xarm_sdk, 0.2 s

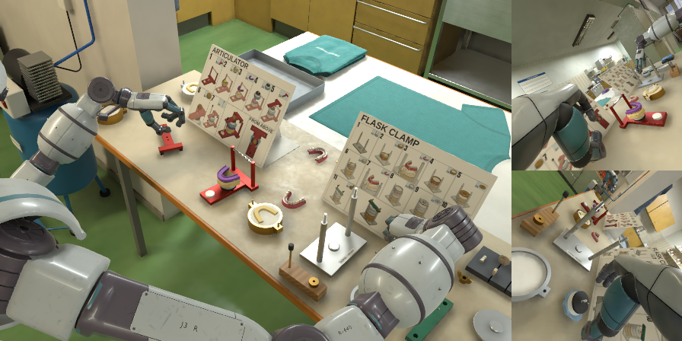R 836 -505 101, 35 -6 -94, 16 99 0, 94, tips 21 1 153, 30 115 155, 6 115 155. L 685 282 155, 38 -38 -84, -60 59 -54, 11, tips 24 -36 133, 26 -81 136, 9 -54 93. Base. Camera -7 -818 1051, 53 55 -64, 72 -69 0
right.set_servo_cartesian([835.9, -505.3, 101.0, 180.0, 20.7, 170.7])
right.set_gripper_position(671)
right.move_thumb(21.3, 0.8, 153.1)
right.move_index(29.9, 114.9, 154.9)
right.move_middle(6.0, 115.4, 154.6)
left.set_servo_cartesian([685.2, 281.9, 155.4, -147.4, -0.1, -134.6])
left.set_gripper_position(81)
left.move_thumb(24.3, -35.8, 133.4)
left.move_index(25.8, -80.7, 135.7)
left.move_middle(8.6, -54.3, 92.7)
base.move(0.0, 0.0, 0.0)

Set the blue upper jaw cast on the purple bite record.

right.set_servo_cartesian([835.9, -505.3, 95.0, 180.0, 20.7, 170.7])
right.set_gripper_position(672)
right.move_thumb(21.3, 0.7, 153.0)
right.move_index(29.9, 115.1, 154.9)
right.move_middle(6.0, 115.2, 154.6)
left.set_servo_cartesian([685.0, 281.9, 155.5, -147.4, -0.1, -134.6])
left.set_gripper_position(80)
left.move_thumb(24.3, -35.9, 133.4)
left.move_index(26.5, -80.7, 135.7)
left.move_middle(8.6, -54.4, 92.9)
base.move(0.0, 0.2, 0.0)
